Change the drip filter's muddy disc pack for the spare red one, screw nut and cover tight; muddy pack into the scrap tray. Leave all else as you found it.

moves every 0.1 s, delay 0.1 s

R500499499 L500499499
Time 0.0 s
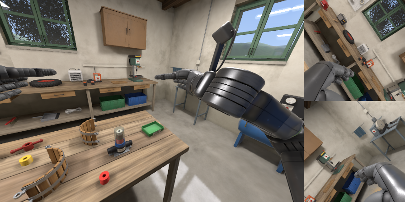C522 R516512346426510567567497574096t515488623i521606624m504606625r487607622l472604602e602545303 L426512317528500596595488472096t515512623i521394624m504394625r487393622l472396602e382562253 E480512

R500495498 L500495498e505504506
R501488496501500500500e496498502 L501488496501500500500e515508514
R501478495e494493502 L502478495e525508519
R501471496e493487501 L501471496e531504520
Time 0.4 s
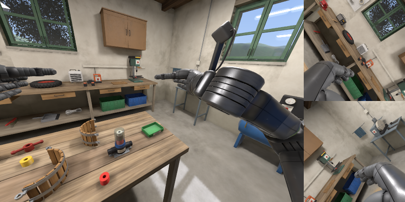C521 R515512347426510567567496575096t515488623i521606624m504606625r487607622l472604602e600547305 L426511318528499596595489472096t515512623i521394624m504394625r487393622l472396602e386567259 E480512

R501467497e493481499 L500467497e534498519
R500470498e494481499 L500471499e531496515
R499473500e496481498 L500474500e528494510
R499476501e498481497 L499477501e525493506
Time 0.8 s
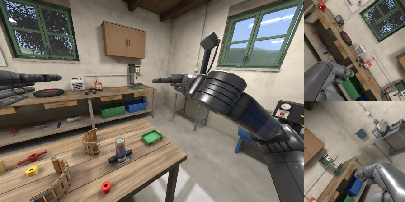C518 R513512353426509566566496575096t515488623i521606624m504606625r487607622l472604602e596552311 L424511323528499596595489472096t515512623i521394624m504394625r487393622l472396602e393576269 E480512

R499476500e498481497 L499476500e528493507
R499478500e497482498 L499477500e533495509
R499482501e498485498 L499482501e536498509
R499489502499500500500e498491499 L499490502e537504509
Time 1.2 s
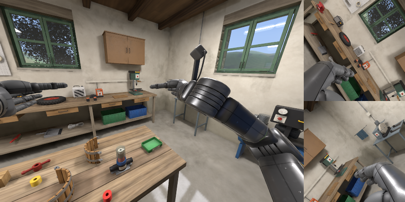C516 R511515359426509566566496575096t515488623i521606624m504606625r487607622l472604602e593556316 L422514330528499596595489472096t515512623i521394624m504394625r487393622l472396602e405585279 E480512

R499497501 L499498501e528507506
Le515505504
L499499498500500500500
hold
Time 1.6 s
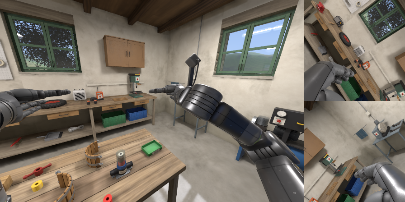C515 R510517361426510566566497575096t515488623i521606624m504606625r487607622l472604602e592558317 L421517332528499596595489473096t515512623i521394624m504394625r487393622l472396602e412591281 E480512

hold
L499498498 B501500500
B507497501
B519493503
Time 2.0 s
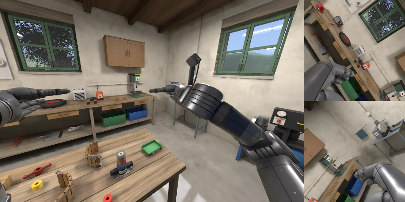C515 R510517361426510566566497575096t515488623i521606624m504606625r487607622l472604602e592558318 L421516332528499596595489472096t515512623i521394624m504394625r487393622l472396602e412590282 E480512

B533489505
B544486507
B552483508
B557481509
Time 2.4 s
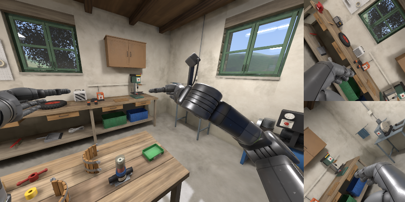C515 R510517362426510566566497575096t515488623i521606624m504606625r487607622l472604602e592558315 L421516332528499596595489472096t515512623i521394624m504394625r487393622l472396602e412590280 E480512

B559480509
B557481509
B552483508
B544486507
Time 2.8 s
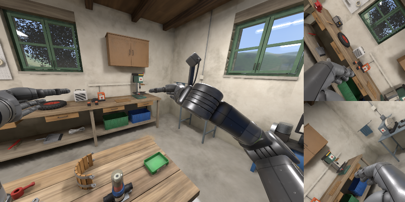C516 R510517361426510566566497575096t515488623i521606624m504606625r487607622l472604602e592557313 L421517332528500596595489472096t515512623i521394624m504394625r487393622l472396602e412590278 E480512

B533489505
B520493503
hold
hold
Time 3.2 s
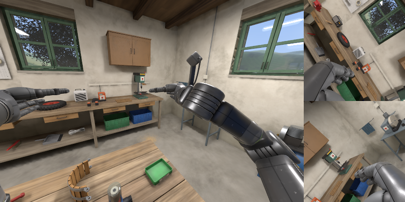C516 R510517360426510566566497575096t515488623i521606624m504606625r487607622l472604602e592557314 L421517330528500596595489472096t515512623i521394624m504394625r487393622l472396602e412590279 E480512

hold
hold
hold
hold
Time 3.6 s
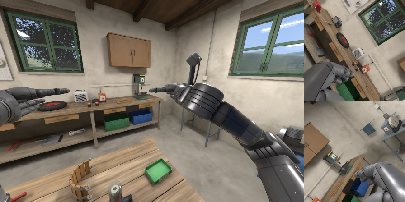C515 R510517361426510566566497575096t515488623i521606624m504606625r487607622l472604602e592558317 L421516332528499596595489472096t515512623i521394624m504394625r487393622l472396602e412590282 E480512

hold
hold
hold
R499499498 L499499498 E502504
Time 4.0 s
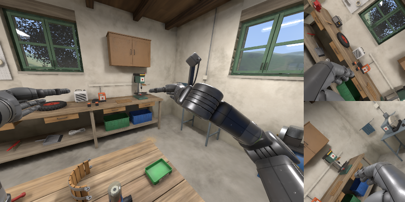C515 R510517361426510566566497575096t515488623i521606624m504606625r487607622l472604602e592558317 L421516331528499596595489472096t515512623i521394624m504394625r487393622l472396602e412590281 E480512

E513524
E529555
E545586
R500498498 E553602
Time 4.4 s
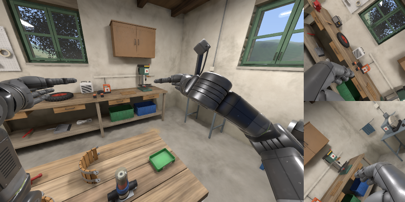C522 R518514360430510571571497571096t515488623i521606624m504606625r487607622l472604602e598555311 L427514337534499594594489467096t515512623i521394624m504394625r487393622l472396602e415587286 E484519

E550597
E536570
hold
hold
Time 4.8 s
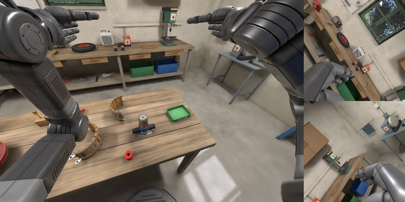C545 R544506356445510583583497556096t515488623i521606624m504606625r487607622l472604602e612547292 L450506351551499586585489449096t515512623i521394624m504394625r487393622l472396602e428579304 E495541

hold
hold
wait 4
Li501500500r500513502l500503502
Li502500500m501500500r501546492l502524507
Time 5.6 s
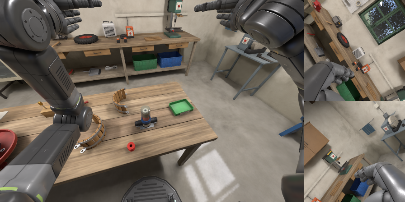C546 R545506356446510583584497555096t515488623i521606624m504606625r487607622l472604602e613546292 L451505351552499585585489448096t515512623i521394624m504394625r487393622l472396602e429579305 E496542

Li502500500m502500500r502561468l506556494
Lr502549450l507561465
Lr502521458l504537454
Ll501509465
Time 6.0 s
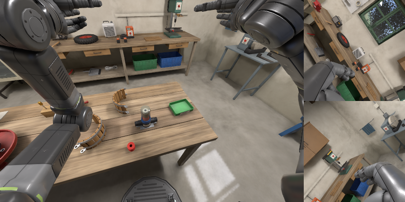C546 R545506356446510583584497555096t515488623i521606624m504606625r487607622l472604602e613546292 L451505351552499585585489448096t515512623i523394624m506394625r490459582l478460584e429579305 E496542

Ll500500488
Lt500499500i501503501m500501500r500499495l501499495
L500501501501499505500t500494501i500510501m500507500e490501498
L502504504503499512500t500489501i500515501m500512500
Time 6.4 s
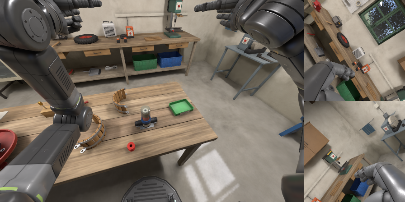C546 R545506356446510583584497555096t515488623i521606624m504606625r487607622l472604602e613546292 L451505351552499585585489448096t515511623i524396625m506394625r490460568l479461561e428579305 E496542

L503508509505498523500t500485501i500512500m500512500e471508490
L504511512507498531500t500488500i500504500m500512500r500500499e466511486
L505513515508498537500t500495500i500504500m500505500e462510483
L507514515509499539500t500497500m500505500e463509482
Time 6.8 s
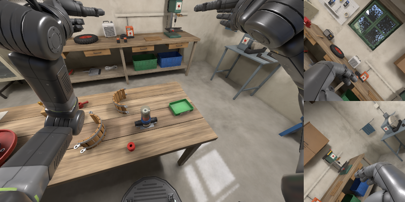C546 R545506356446510583584497555096t515488623i521606624m504606625r487607622l472604602e613546292 L452509355548509587585519451071t515496624i523410626m506410625r490460567l479461560e416582300 E496542

L507514516508500539500t500494500m500501500r500500499l500500499e464504482
L507514516507501539500t500499500i501500500l500500499e466500483
L507513516507502540500m500501500l500500501e465495483
L507514516506503540500t500502500l500500501e466491483
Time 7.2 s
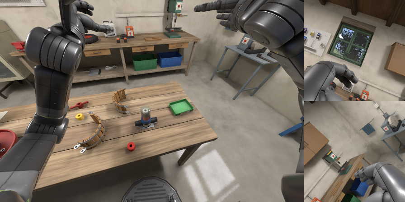C546 R545506356446510583584497555096t515488623i521606624m504606625r487607622l472604602e613546292 L455514361541521589567559455065t515492624i524413626m506412625r490460566l479461559e406583296 E496542

L507514516505505539500e468485484
L507514516504506539500i499500500e470480485
L508514516503507539500e472476487
L508514516503507539500e476471489
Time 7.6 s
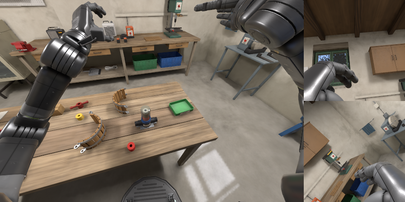C546 R545505356446510583584497555096t515488623i521606624m504606625r487607622l472604602e613546292 L458521368531534589526587458066t515494624i524412626m506413625r490460566l479461560e394578290 E496542

L508513516502508539500
L508513516501509540500
L508513516499510539500
L509514516498510539500
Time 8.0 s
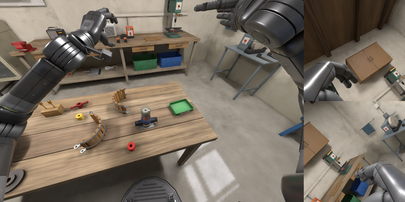C546 R545505356446510583584497555096t515488623i521606624m504606625r487607622l472604602e613546292 L461528375518545587469587461066t515494624i523412626m506413625r490460566l479461560e385562286 E496542

L509514516497511539500
L509514516497512539500
L508514514495513538500
L509514512493514537500
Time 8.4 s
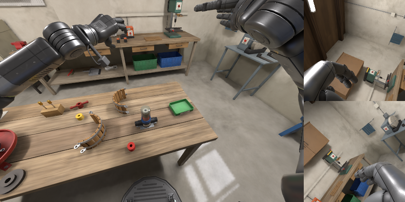C546 R545505356446510583584497555096t515488623i521606624m504606625r487607622l472604602e613546292 L463534382505554584426559466066t515494624i523412626m506413625r490460566l479461560e386543286 E496542

L510515509492515536500
L511517506490517536500
L513519501488519534500
L513519497486521533500
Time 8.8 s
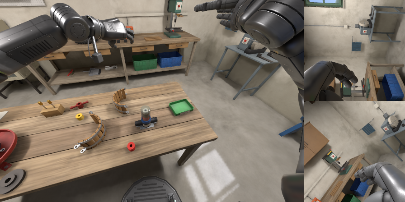C546 R545505356446510583584497555096t515488623i521606624m504606625r487607622l472604602e613546292 L466541385493562578403515479066t515494624i523412626m506413625r490460566l479461560e396532291 E496542

L514520492484522531500
L514521489483524529500
L515523484482525526500
L515524481481526524500
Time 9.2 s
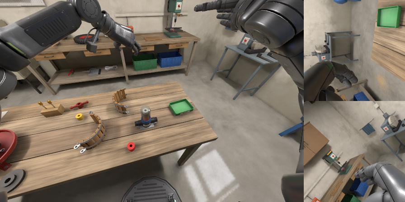C546 R545505356446510583584497555096t515488623i521606624m504606625r487607622l472604602e613546291 L471548383488572569402479505066t515494624i523412626m506413625r490460566l479461560e407529297 E496542

L515526477480527521500e546497517
L515527473478528519500e547499514
L515527469477530516500e545501511
L516528465477531513500e542507510
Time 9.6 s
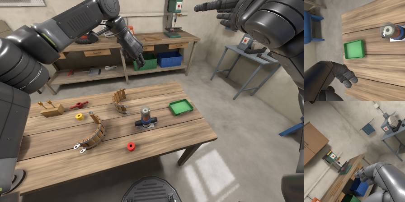C546 R545505356446510583584497555096t515488623i521606624m504606625r487607622l472604602e612546291 L477560373487585551424459550066t515494624i523412626m506413625r490460566l479461560e427528304 E496542

L516528463478532509500e537511510
L516530462478532507500
L516528463478532505500
L516527464479532503500e532518505
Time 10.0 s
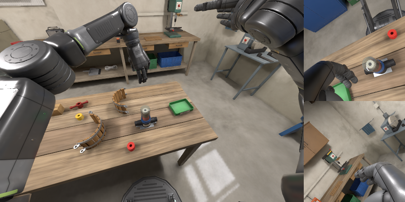C546 R545505356446510583584497555096t515488623i521606624m504606625r487607622l472604602e612546291 L484571359493596529458471586066t515494624i523412626m506413625r490460566l479461560e439533307 E496542

L515530465481531501500e527509503
L514533465482531499500e524500500
L511535471485525499500e521503499
L506533482491515498500e511511502
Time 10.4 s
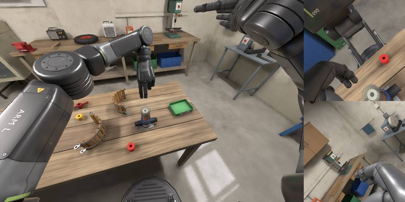C546 R545506356446510583584497555096t515488623i521606624m504606625r487607622l472604602e612546292 L490584345499600506497494600066t515494624i523412626m506413625r490460566l479461560e448536307 E496542

R498498499 L502524492496506499500e503516503
L499513497
hold
L499499499
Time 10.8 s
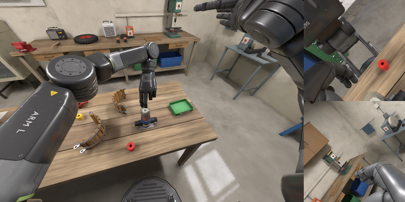C546 R545505356446510583584497555096t515488623i521606624m504606625r487607622l472604602e612546292 L491592342500600500506500600066t515494624i523412626m506413625r490460566l479461560e449540308 E496542

hold
L500501498t500497500i500502500m501503500
L498511497t500496500i500501500m500502500
L497523495t501483499i500507500m500508499r500500498l500500498e491519503
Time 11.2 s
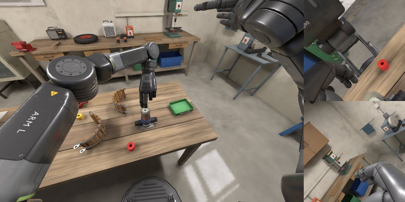C546 R545505356446510583584497555096t515488623i521606624m504606625r487607622l472604602e612546292 L491592342500600500506500600065t515493624i523413626m506413625r490460566l479461560e449540308 E496542

L497534495t500499500i501500500m500501500r500500501l501500500e491529504
L498539497i500501500r500500501e494530502
L499537498l500500501e499526501
L499529499e501518500
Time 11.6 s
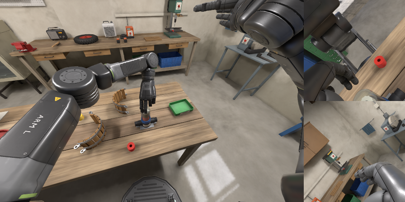C546 R545506356446510583584497555096t515488623i521606624m504606625r487607622l472604602e612546292 L491604341500600500506500600057t515488624i524415626m506417625r490460566l479461560e446549309 E496542

L499516499
hold
hold
L499499498
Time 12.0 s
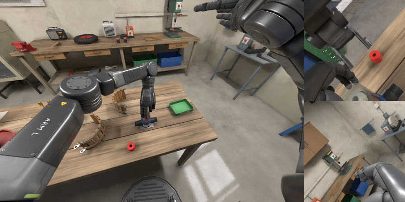C546 R545506356446510583584497555096t515488623i521606624m504606625r487607622l472604602e612546291 L490612341500600500506500600060t515491624i523415626m506416625r490460566l478461560e446553309 E496542

hold
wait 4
L499498498
hold
hold
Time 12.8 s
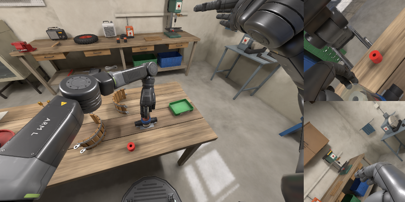C546 R545506356446510583584497555096t515488623i521606624m504606625r487607622l472604602e612546292 L490612340500600500506500600060t515491624i523415626m506416625r490460566l478461560e445553310 E496542

L498498499
hold
hold
Lt500494500i500504500m500505500
hold
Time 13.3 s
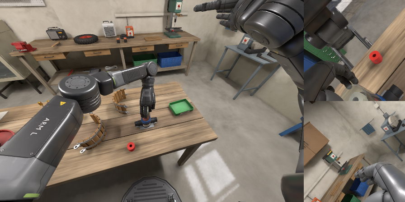C546 R545506356446510583584497555096t515488623i521606624m504606625r487607622l472604602e612546292 L490612340500600500506500600060t515490624i523416626m506416625r490460566l478461560e445553310 E496542

Li500505500m500505500
Lt500501500i500505500m500505500
Lt500501500i500505500m500505500
Li500505500m500500499
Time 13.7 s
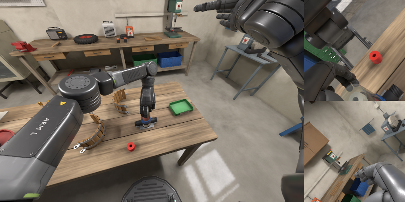C546 R545506356446510583584497555096t515488623i521606624m504606625r487607622l472604602e612546292 L490611340500600500506500600051t515488624i523422626m506422626r490460566l478461560e445553310 E496542

Lt500495500i500502500m500502500
L500499499500498500500t501483498i500506499m500507498r500500498l501500498
L500499499500487500500t502473495i499511498m500513497r500500497
L500499499500472500500t502471494i499514497m499515496l501500497
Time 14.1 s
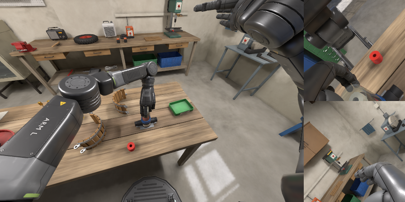C546 R545506356446510583584497555096t515488623i521606624m504606625r487607622l472604602e612546292 L490612340500600500504500600048t515486624i524423626m507422625r490460565l479461559e445553310 E496542

L500499499501454499500t503470493i498515497m499517496r500500497
L500499499501441499500t507470493m499517495r500500497l501500497
L500498500501433499500t509471493r500500497
L500498500500431499500t509471493i497515497r500500497l500500498
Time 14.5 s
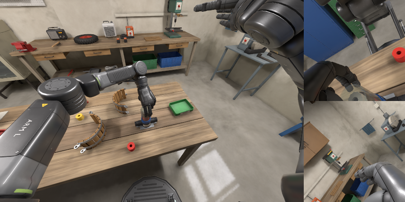C546 R545506356446510583584497555096t515488623i521606624m504606625r487607622l472604602e612546292 L491612340500600501447499585047t512485624i525424625m506422625r490460561l479461556e432555309 E496542

L499499500500433499500r500500497l500500498e438492480
L499499499500435499500
L498498499500442499500t502471493m500516496r500499498l500499498
L498498498500450499500e475469485
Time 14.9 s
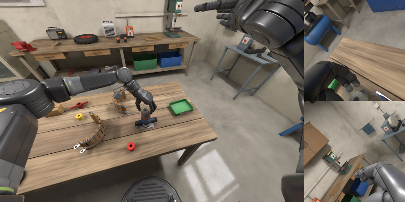C546 R545506356446510583584497555096t515488623i521606624m504606625r487607622l472604602e613546291 L491611341500600500400500507047t517485624i524424625m506423625r490460558l479461553e405551301 E496542

L498499498500456500500
L499499498500460500500r499499499l500499499
L499499498501465500500
L498499498501468500500e511466497
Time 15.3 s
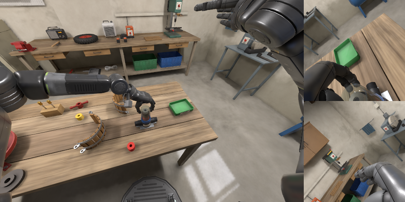C546 R545505356446510583584497555096t515488623i521606624m504606625r487607622l472604602e612546291 L491611340500600500408500461047t515485624i524424625m506423625r490459557l478459552e403540298 E496542

L498499498500470501500r500499499l500499499e505486499
L499499498500467501500e499511503
L499499498500460501500e498533507
L498499499500452500500
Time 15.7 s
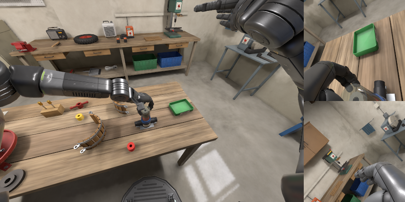C546 R545506356446510583584497555096t515488623i521606624m504606625r487607622l472604602e612546291 L491611340500600500431500427047t514485624i524424625m506422626r490458556l478458551e404533297 E496542

L498499499500444500500
L499499498500438501500
L499499498500434502500e554505522
L499499498500432502500
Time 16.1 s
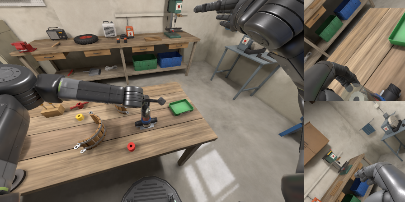C546 R545506356446510583584497555096t515488623i521606624m504606625r487607622l472604602e613546291 L491611341502600499507499400047t515485624i525424625m506422626r490458556l478458551e416542304 E496542

L499499498500431502500e562502516
L499498498500432501500
L499498498500439501500e551504507
L499499498499448501500e542498503
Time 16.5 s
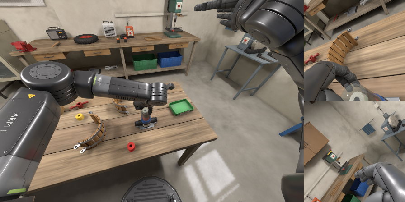C546 R545505356446510583584497555096t515488623i521606624m504606625r487607622l472604602e612546292 L491611341501600501575499433047t515485624i525424625m506423626r490458556l478458551e432543308 E496542

L499498498499465501500e530490500
L499498498499482501500
hold
hold
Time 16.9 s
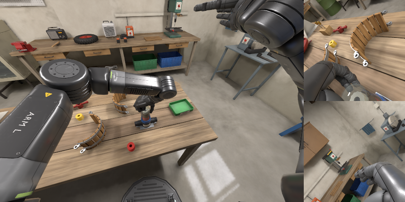C546 R545506356446510583584497555096t515488623i521606624m504606625r487607622l472604602e612546292 L490611340500600500595500469047t516485624i525424625m506423626r490458556l478458551e443542309 E496542

hold
Lt501481497i498511498m500511497
Lt500495500i499503500m500503500
Lt500501500i500499500m500499500
L500499498500503500500t500501500i500499500m500499500
L500499499500514500500t500501500i500498500m500498500
L499499499501529500500t500502500i500498500m500498500
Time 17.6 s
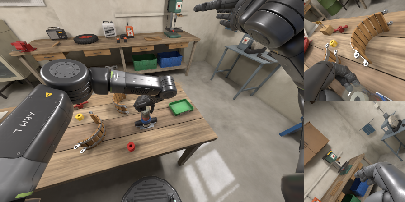C546 R545506356446510583584497555096t515488623i521606624m504606625r487607622l472604602e612546292 L490611340500600500594500467051t517487624i525421626m506421626r490458556l478458551e443541309 E496542

L498499500501546500500t499505500i500496500m500495500r500501502l500501501e470486496
L498499500500559500500t499503500i499496500r500503503l501503503
L498499499500565500500t499501500i499498500m500498500r500501506l500501504e452484490
L499499499500567500500t499499500r500501504l501501503
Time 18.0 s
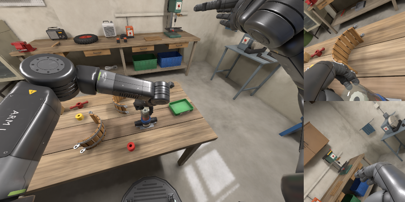C546 R545505356446510583584497555096t515488623i521606624m504606625r487607622l472604602e612546292 L490611341500600500558500418059t516491624i524417626m506416626r490460558l478460553e428536307 E496542

L499500498500567500500r500500503l500499504e444493483
L499500499500566500500r500500502l501501504
L499499499500559499500r500500502l501501504e455501482
L499499500500552499500r500500502e469497485
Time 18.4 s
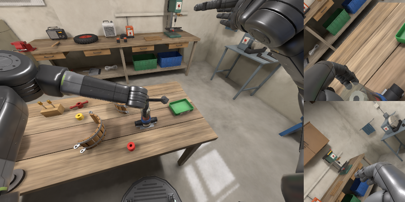C546 R545505356446510583584497555096t515488623i521606624m504606625r487607622l472604602e612546292 L491611340499600500476499403058t515490624i524417626m506416626r490460563l479461558e410535301 E496542

L499499499500546499500r500500502l500500501e482489488
L499499500500541499500r500500502
L499499500500536499500
L500498501501533499500e489518499
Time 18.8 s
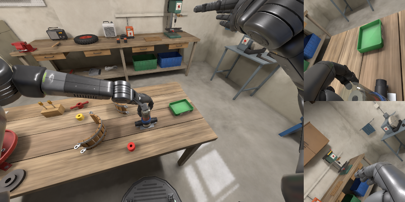C546 R545506356446510583584497555096t515488623i521606624m504606625r487607622l472604602e613547292 L491612340499600499430499429058t515490624i524417626m506416626r490460565l479461559e405533298 E496542

L500499500501533499500e487540502
L499500500500536500500e490551504
L498500499500540500500
L498499499500542500500
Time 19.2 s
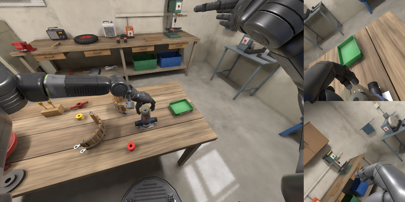C546 R545506356446510583584497555096t515488623i521606624m504606625r487607622l472604602e613546292 L491611341500600500404500471058t515490624i524417626m506416626r490460566l479461559e402548299 E496542

L499499499501549500500
L500500499501557500500e537522518
L501500499500563500500
L501499499500567500500
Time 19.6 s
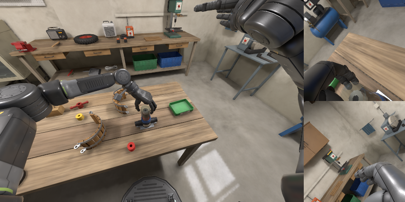C546 R545506356446510583584497555096t515488623i521606624m504606625r487607622l472604602e613546292 L490612341500600500407500536058t515490624i524417626m506416626r490460566l479461559e413557304 E496542

L500500499500567500500e568502519
L499500498501568500500
L499499499501562501500
L499498499501553501500
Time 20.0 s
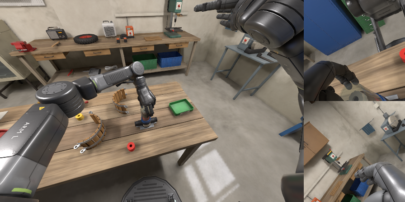C546 R545505356446510583584497555096t515488623i521606624m504606625r487607622l472604602e612546291 L491612340502600500466501594058t515490624i524417626m506416626r490460566l479461559e437558309 E496542

L498499499501535502500e534494501
L497499500501517501500
L497499500
hold
